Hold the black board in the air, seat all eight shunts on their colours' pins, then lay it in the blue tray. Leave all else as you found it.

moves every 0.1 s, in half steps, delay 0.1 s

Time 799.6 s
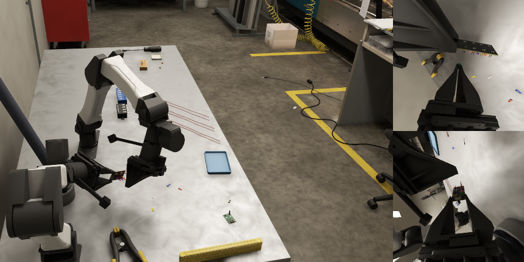C531 R446687491542547577460586469029 L455692482477587457546549574004

L476498513509504509500
hold
hold
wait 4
L496498509504502502500
L491496518505502503500
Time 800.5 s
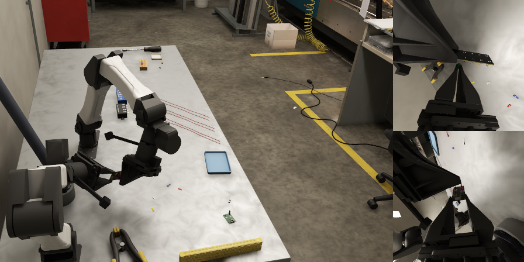C531 R446687491542547577460586469029 L452692484474588461544547576004

L487496521507504504500
L488496519507504504500
L490496515
hold
hold
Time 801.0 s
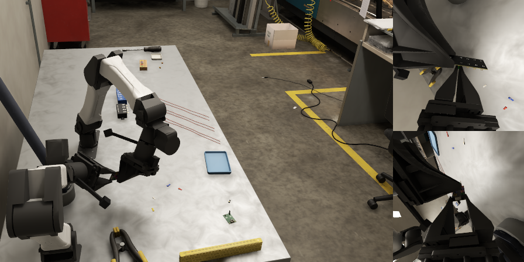C531 R446687491542547577460586469029 L450692487470589464544546577004

hold
hold
hold
hold
L500498504501500498500
L500498504500498500500
L500498504
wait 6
L498494504
L497490505502500501500
R503504495 L496490507
R506504492496502498500 L494488508504500502500
R512508486494506495500 L485488513506500505500
R521514477488510492500 L473484522510500512500
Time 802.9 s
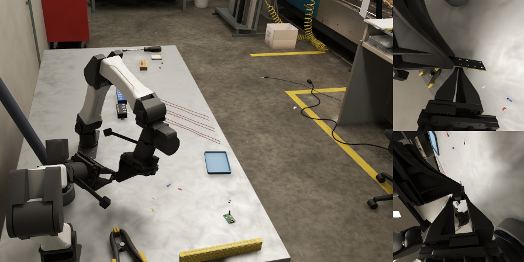C531 R446687491543547577460586469029 L449691488468589466543545578004

R528518467484514487500 L462482530513500518500
R537522458480518486500 L449478539518502522500
R542526452479520485500 L443476543521502526500
R544528448475522483500 L441474547522502527500
L441474547
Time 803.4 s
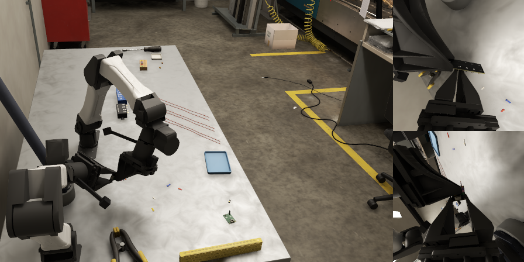C531 R447687490544547577461587469029 L448691489466588467543545578004

R541526449477520484500 L445476544
R530520462484516487500 L462480532516500517500
R519514476490510493500 L479484521509500509500
R509510487493504496500 L492488512505500503500
R503506495496500498500 L501492503501500498500
R503506495 L502492501499500497500
R503506495
L499492502501500498500
hold
hold
L503490504499500497510
L501490503501500498506
L498490499
hold
hold
L502490501
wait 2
L528490489
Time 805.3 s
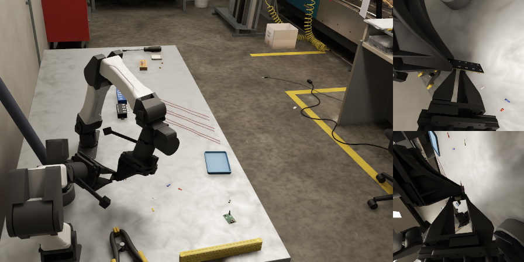C531 R447687491543547577460587469029 L448691489467589467543545579009

L560490483501500498500
R499508497497498501500 L599496494503500490500
L635508516504500475500
L649526546515502465500
L646544562529504461500
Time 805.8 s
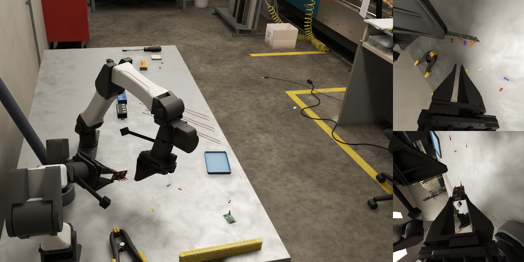C531 R448687490545547576461587470029 L472691491479594471549535580010

L632552571538506461500
L618552572540506464500
L590552565535504475500
L560552555528502485500
L535544533514500489500
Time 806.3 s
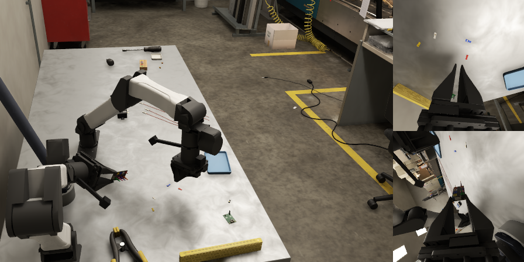C531 R447687490545547576461587470029 L496701504504600497557501582010

L520536514503500490500
L505526507
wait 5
L510484503
hold
hold
L507494499498502495510
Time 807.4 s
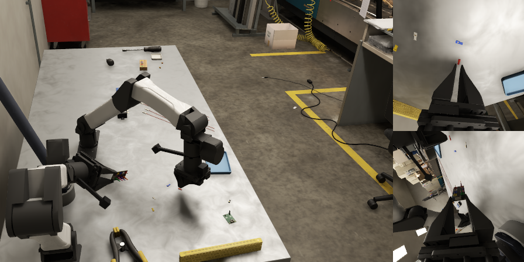C531 R447687490545547576461587470029 L498709507507600500556496582010

L504502496
L504508500
L505508503498500495500
L504504502
hold
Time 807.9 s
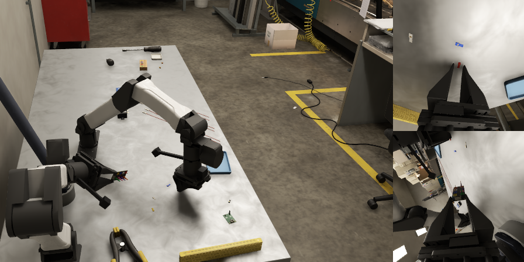C531 R447687490545547576461587470029 L498712506507600500557496582020

hold
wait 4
L504492500500500496485
hold
hold
L506492501
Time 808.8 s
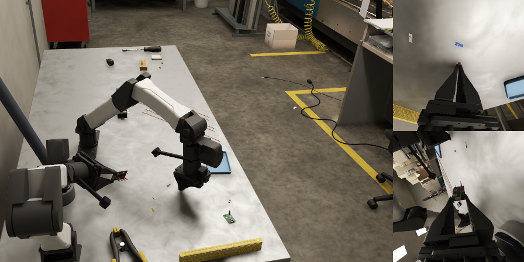C531 R447687490545547576461587470029 L498712506508600500557496582005

hold
L505492498498502495497
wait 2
L505450494495500497505
L497414487483500503500
L457418470461502521500
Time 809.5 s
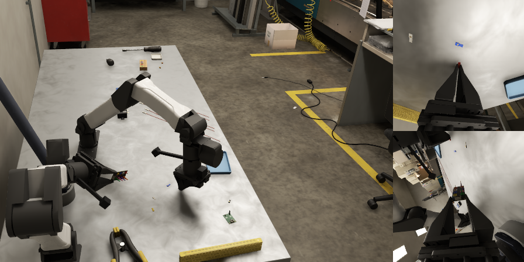C531 R447687490545547576461587470029 L497709506506600499557497582004

L410448462443502538500
L376458454444500541500
L372454447454498529500
L388450451473496513500
L404454459491498504500
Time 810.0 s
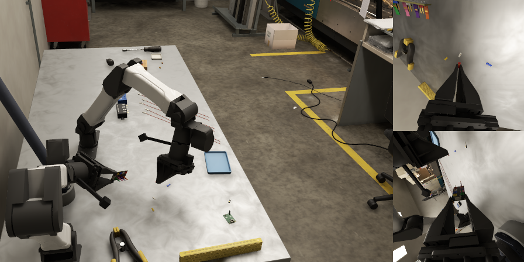C531 R447687490545547576461587470029 L473698495481590462550543575004

L431472481505500507500
L455490504512500513500
L476498513510500512500
hold
hold
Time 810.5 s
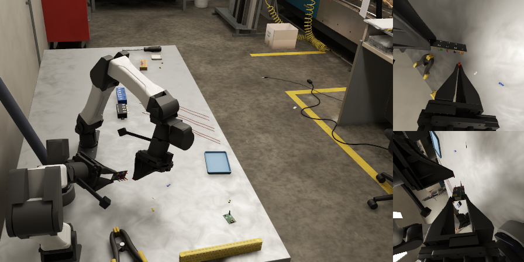C531 R447687490545547576461587470029 L461693493475590465547543577004

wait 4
L500486500500500500500
L498474504
L495474506501500503500
L489480508503500504500
L493484505
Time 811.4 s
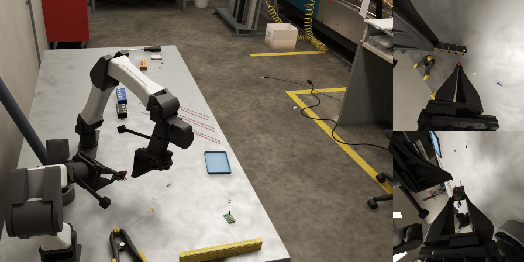C531 R447687490545547576461587470029 L460691494472590467546543577004

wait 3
L500486500
hold
hold
L498494504495500497500
L496500507492500498500
hold
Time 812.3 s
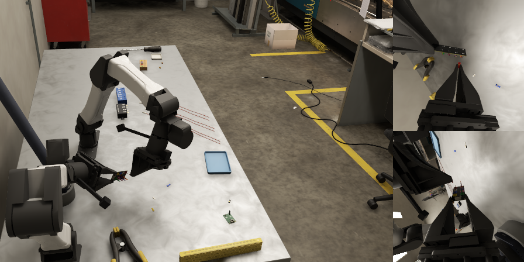C531 R447687490545547576461587470029 L459691495472590466546543577004

hold
L501492503495500497500
hold
L502492501
hold
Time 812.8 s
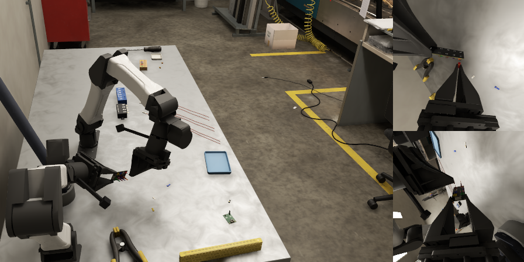C531 R447687490545547576461587470029 L459692496472590466546544577004

hold
R495504502499496502500 L499494502498500499500
R496500504501496503500 L496496503502500501500
R496498504502498501500 L498496504502500501500
L501496503
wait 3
R498498504
hold
R498498504
hold
hold
R497500501500498500500 L499502502504496502500
R498502499 L496506503504494504500
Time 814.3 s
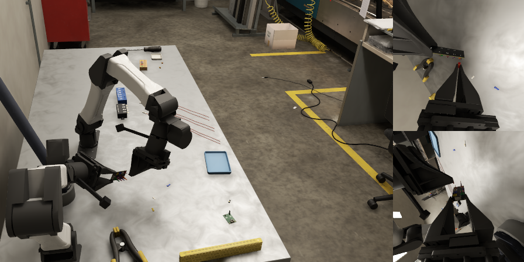C531 R447687491544547577460587470029 L458692496471590466546544577004

L496506503
hold
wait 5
R498498504502500501500 L494502508504502502500
R497494505504500502500 L492500512504506502500
R499494506506500501500 L495500511
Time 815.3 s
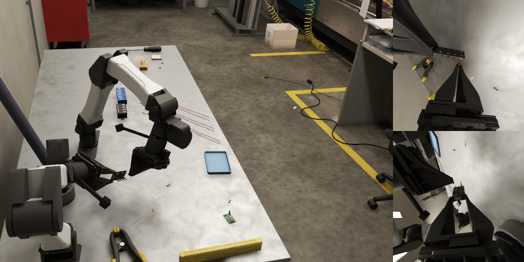C531 R447687491544547577460587470029 L457692497470590467545544578004

L498500508502504501500
R497494505
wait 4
R500502500498500499500 L496498504504500502500
R499504497 L492498507504500504500
R500504496 L493498510504498504500
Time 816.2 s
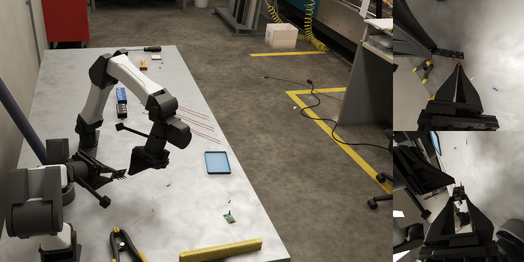C531 R447686491544546578460587471029 L457692497469590468546543578004

R505506494496502498500 L488496510506500505500
R512510486493506496500 L476494517510500512500
R519514476488510492500 L466490528513500518500
R529518463486516488500 L454486535518500522500
R538522452480520486500 L441482542521500529500
